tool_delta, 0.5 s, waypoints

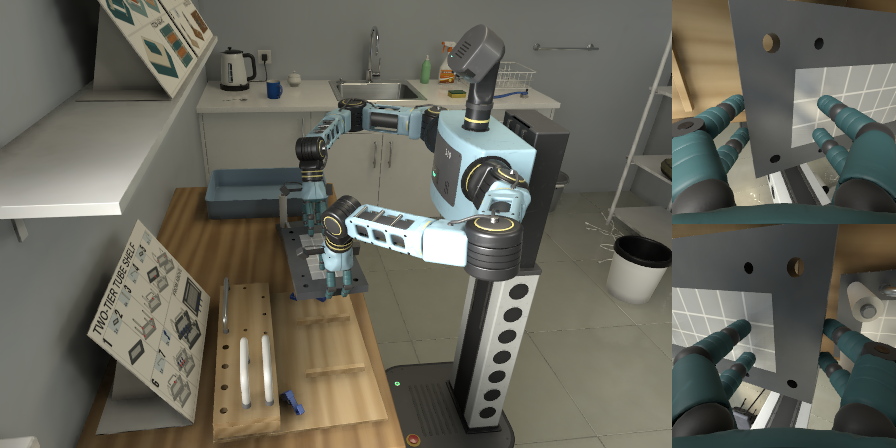R -42 673 1161, 7 93 -35, -20 36 91, 63, tips 18 -38 131, 19 42 131, -19 42 131, -19 -38 131. L 9 672 931, -7 94 34, -21 -35 91, 64, tips 19 38 131, 19 -42 131, -19 -42 131, -19 38 131. Base. Camera 859, 1 49 87, 100 -2 0

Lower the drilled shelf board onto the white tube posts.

R494600446501502504485t500500500i500468494m500466494r500500500 L485627531497502497484t500500500i500534494m500533494r500500500 B500499500
